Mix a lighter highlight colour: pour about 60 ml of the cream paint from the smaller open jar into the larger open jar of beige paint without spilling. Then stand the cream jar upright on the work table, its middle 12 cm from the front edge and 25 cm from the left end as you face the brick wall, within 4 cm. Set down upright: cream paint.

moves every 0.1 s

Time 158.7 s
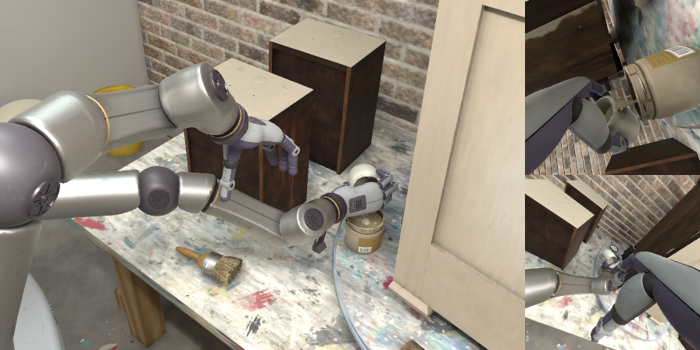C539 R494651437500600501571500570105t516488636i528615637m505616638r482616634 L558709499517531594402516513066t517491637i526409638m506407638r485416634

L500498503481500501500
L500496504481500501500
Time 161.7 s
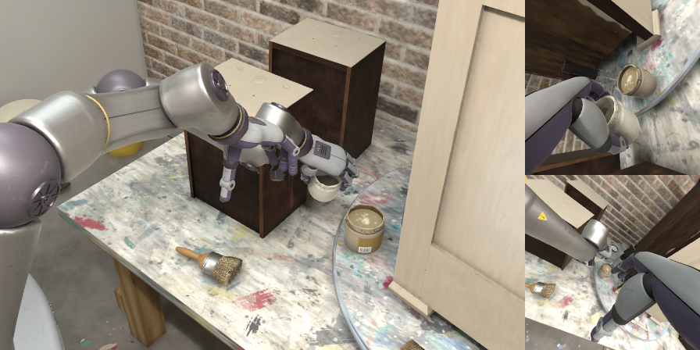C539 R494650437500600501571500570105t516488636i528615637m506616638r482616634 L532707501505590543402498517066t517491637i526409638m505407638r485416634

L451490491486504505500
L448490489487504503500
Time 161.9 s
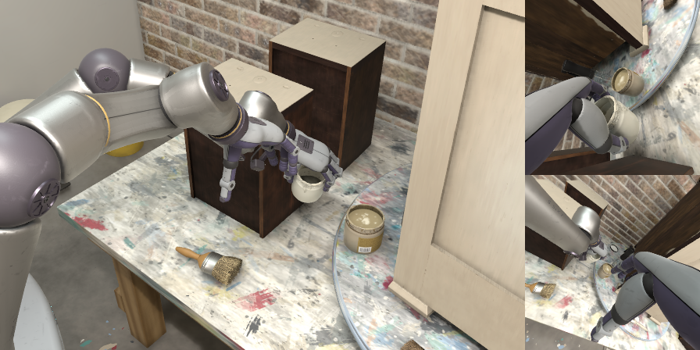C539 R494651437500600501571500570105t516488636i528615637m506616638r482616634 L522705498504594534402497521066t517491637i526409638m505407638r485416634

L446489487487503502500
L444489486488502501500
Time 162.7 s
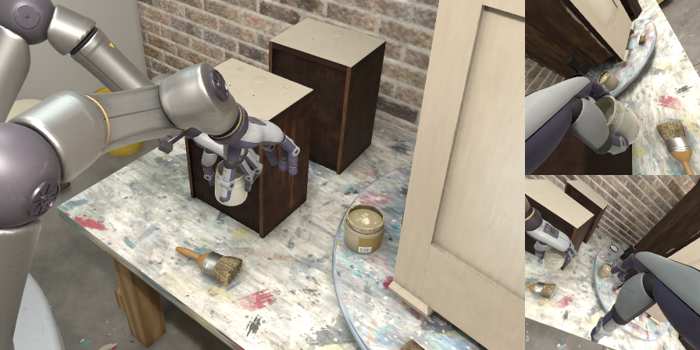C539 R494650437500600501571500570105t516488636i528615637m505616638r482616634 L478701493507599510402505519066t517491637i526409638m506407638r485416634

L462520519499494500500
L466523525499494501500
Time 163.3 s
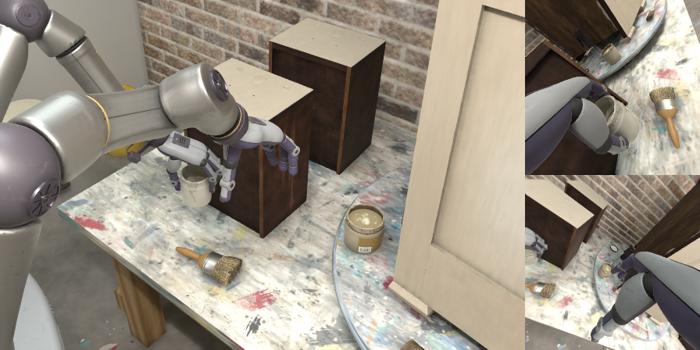C539 R494650437500600501571500570105t516488636i528615637m505616638r482616634 L455718510507599510400506504066t517491637i526409638m506407638r485416634

L465527525500493499500
L464526522499494499500
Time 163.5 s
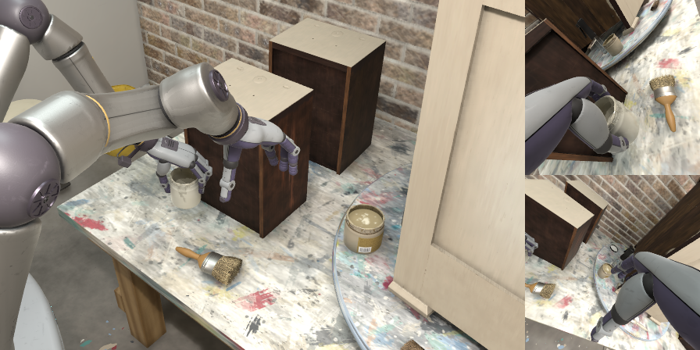C539 R494651437500600501571500570105t516488636i528615637m505616638r482616634 L448724515507599510400507499066t517491637i526409638m506407638r485416634

L464525520499494499500
L463524518499493499500
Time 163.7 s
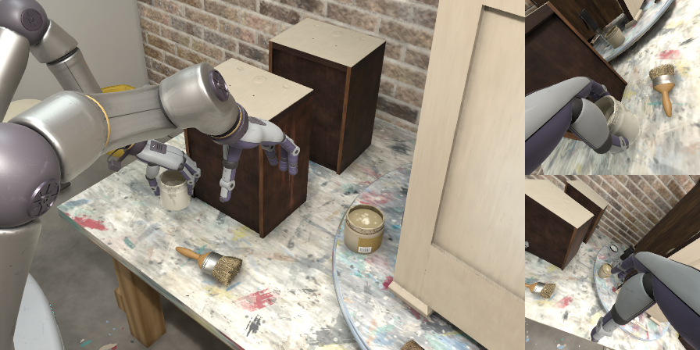C539 R494651437500600501571500570105t516488636i528615637m505616638r482616634 L440729519508599509401508494066t517491637i526409638m505407638r485416634

L462522514499493498500
L463521511499493498500
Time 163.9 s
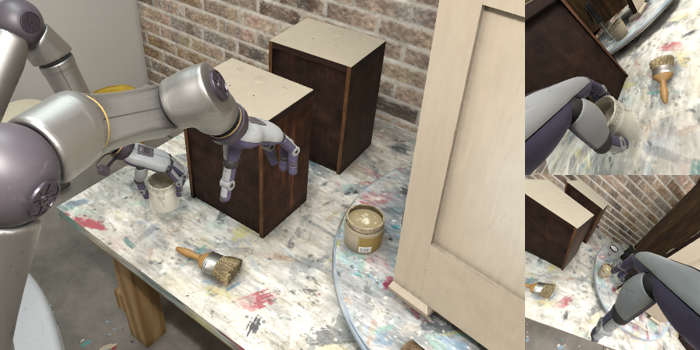C539 R494650437500600501571500570105t516488636i528615637m505616638r482616634 L432734522509599508401510489066t517491637i526409638m506407638r485416634

L468521509499494499500
L474520507499495499500
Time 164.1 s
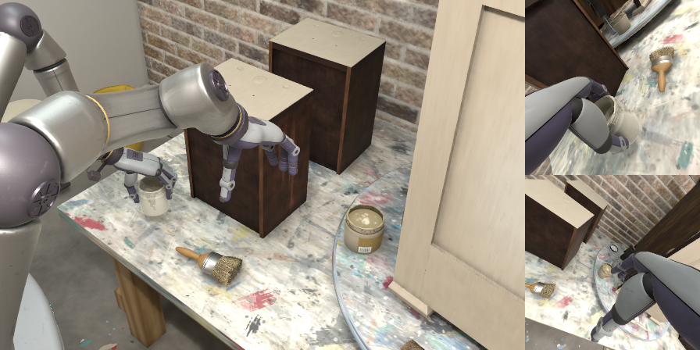C539 R494650437500600501571500570105t516488636i528615637m505616638r482616634 L425738524510599508402511484066t517491637i526409638m505407638r485416634

L481520503499496499500
L487520502
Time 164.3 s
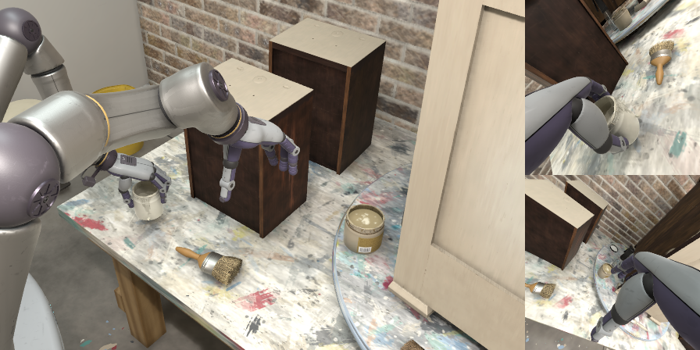C539 R494650437500600501571500570105t516488636i528615637m506616638r482616634 L421743524510599507402512482066t517491637i526409638m505407638r485416634

L494519501500499500500
L498516500
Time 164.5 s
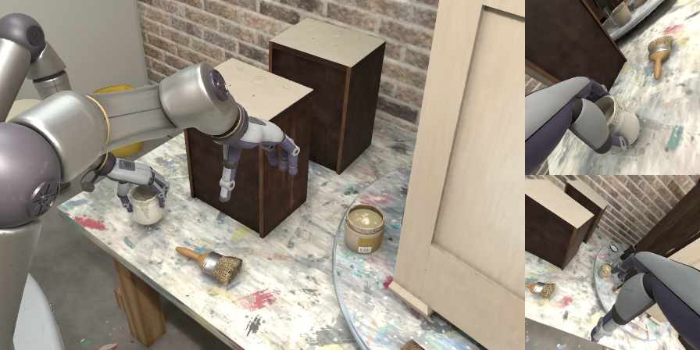C539 R494650437500600501571500570105t516488636i528615637m505616638r482616634 L421747524511599508403512481066t517491637i526409638m505407638r485416634

L500511499
L500505500
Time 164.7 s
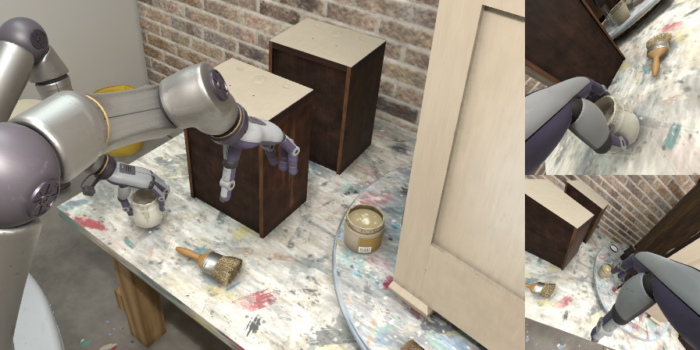C539 R494650437500600501571500570105t516488636i528615637m505616638r482616634 L420749524510599508402512481066t517491637i526409638m506407638r485416634

hold
L500500500
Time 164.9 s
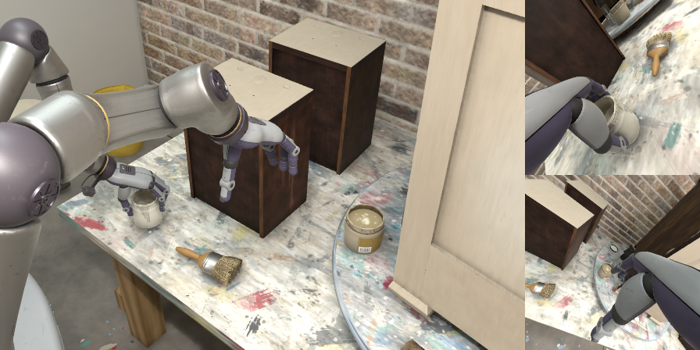C539 R494650437500600501571500570105t516488636i528615637m505616638r482616634 L420749524510599508402512481066t517491637i526409638m505407638r485416634

hold
hold
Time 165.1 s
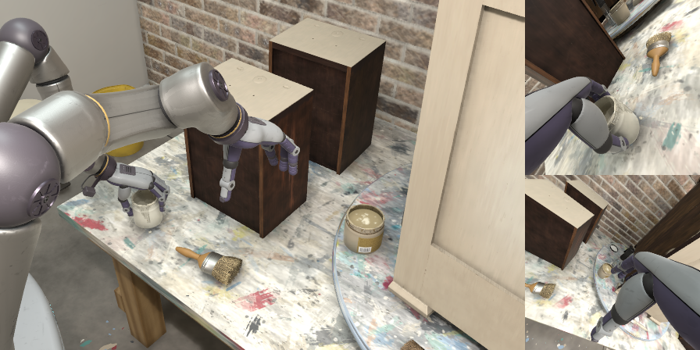C539 R494650437500600501571500570105t516488636i528615637m505616638r482616634 L420749524510599508402512481066t517491637i526409638m505407638r485416634

L500500500
L500502500
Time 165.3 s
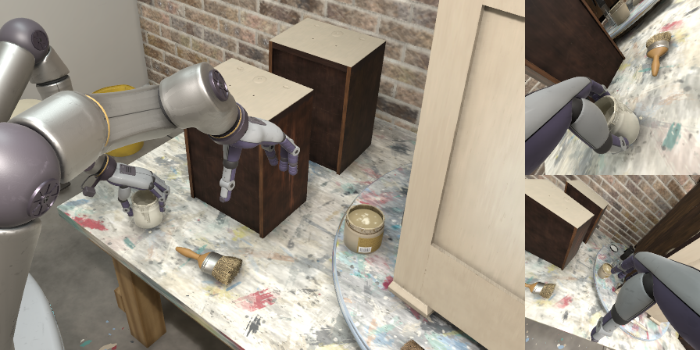C539 R494650437500600501571500570105t516488636i528615637m505616638r482616634 L420749524510599508402512481066t517491637i526409638m506407638r485416634

L500504501
L500505500500500499500
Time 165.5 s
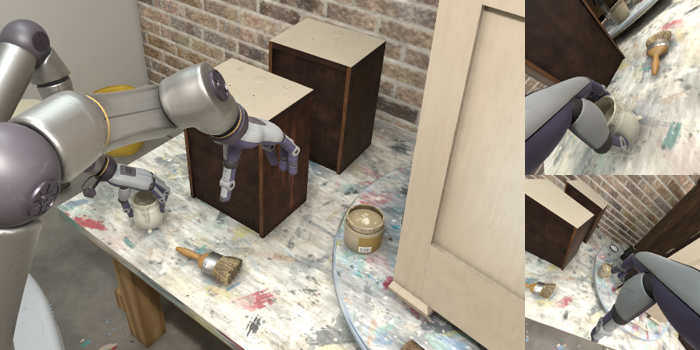C539 R494650437500600501571500570105t516488636i528615637m506616638r482616634 L421750524511599508403512481066t517491637i526409638m506407638r485416634

L500506500
L500506500
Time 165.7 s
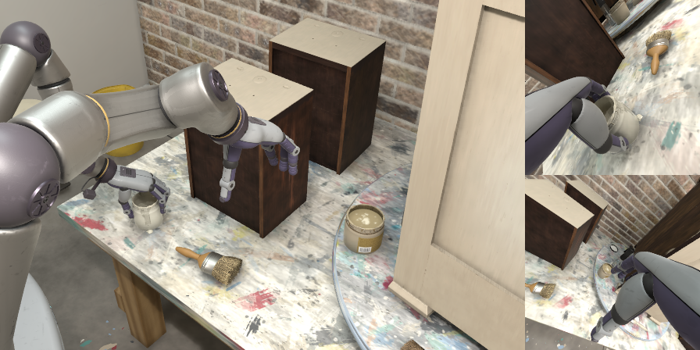C539 R494650437500600501571500570105t516488636i528615637m506616638r482616634 L421751524511599508403513481066t517491637i526409638m506407638r485416634

L500499500
hold
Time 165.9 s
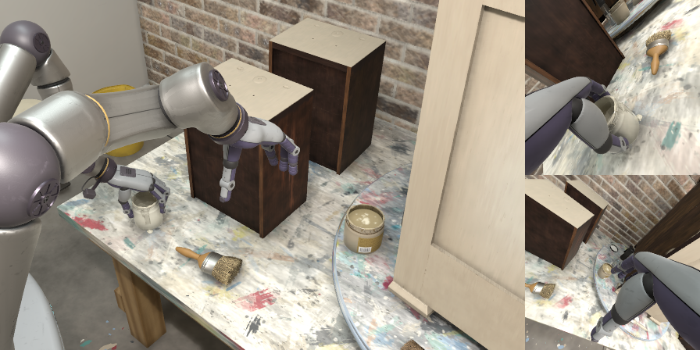C539 R494650437500600501571500570105t516488636i528615637m506616638r482616634 L421751524511599508403512481066t517491637i526409638m505407638r485416634

hold
hold
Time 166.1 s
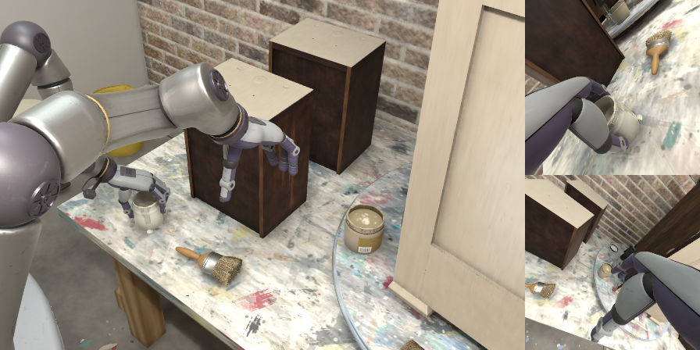C539 R494650437500600501571500570105t516488636i528615637m505616638r482616634 L421751524511599508403512481066t517491637i526409638m505407638r485416634

hold
hold
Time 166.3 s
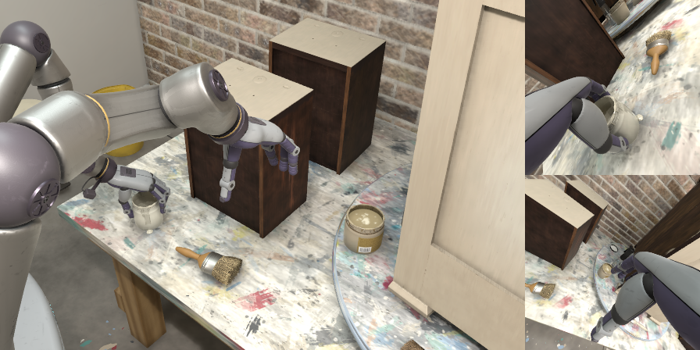C539 R494650437500600501571500570105t516488636i528615637m505616638r482616634 L421751524511599508403512481066t517491637i526409638m505407638r485416634

hold
hold
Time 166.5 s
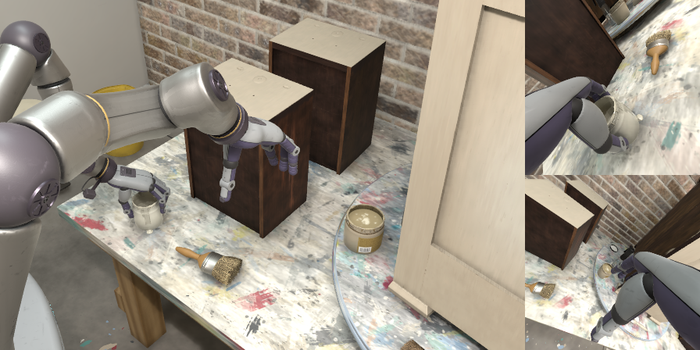C539 R494650437500600501571500570105t516488636i528615637m505616638r482616634 L421751524511599508403512481066t517491637i526409638m506407638r485416634

L500500500t501482499i499510500m500507499r500501500
Lt500497500i500502500m500501500r500501500
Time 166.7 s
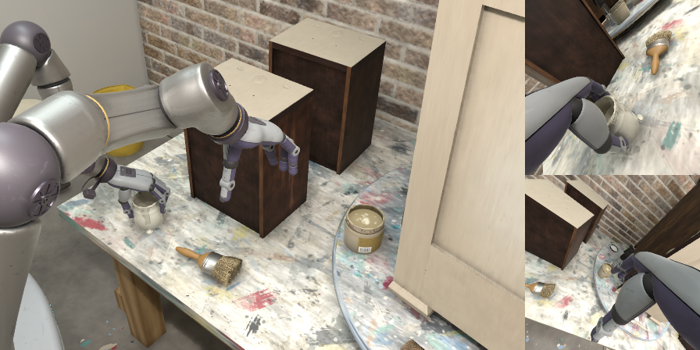C539 R494650437500600501571500570105t516488636i528615637m506616638r482616634 L421751524511599508403513481067t517491637i526408638m505407638r485416634

Lt500501500i500499500m500499500r500499500
Lt500501500i500499500m500498500r500498500
